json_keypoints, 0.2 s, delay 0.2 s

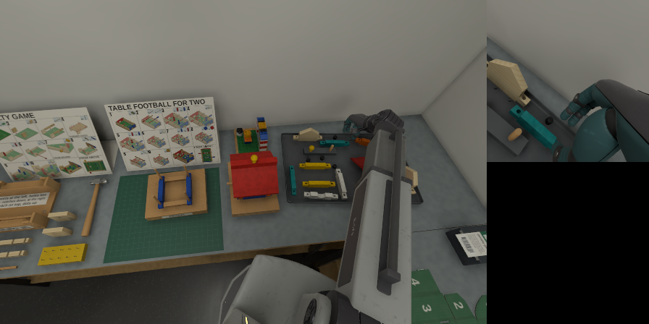R 757 100 131, 1 0 -100, 84 55 1, 32, tips 15 24 122, 23 71 123, 7 71 123, -9 32 78, -18 32 70. Base. Head 29 59. Camera 14 204 896, 45 25 -86, 48 -88 0
{"arm": {"points": [755.7, 100.2, 251.2, 735.1, 85.7, 131.0, 779.0, 114.5, 131.5], "thumb": [14.7, 23.8, 121.6], "index": [23.2, 71.3, 122.5], "middle": [6.8, 71.4, 122.6], "ring": [-8.6, 31.6, 78.4], "little": [-18.0, 32.4, 70.1]}, "base": [0.0, 0.0, 0.000], "head": [0.503, 1.029]}

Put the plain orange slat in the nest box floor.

{"arm": {"points": [822.6, 28.5, 226.0, 797.7, 19.8, 106.0, 847.5, 37.2, 105.9], "thumb": [14.8, 23.6, 121.6], "ring": [-8.5, 31.2, 77.4], "little": [-17.6, 32.7, 69.8]}, "base": [0.0, -0.1, 0.000], "head": [0.500, 1.028]}
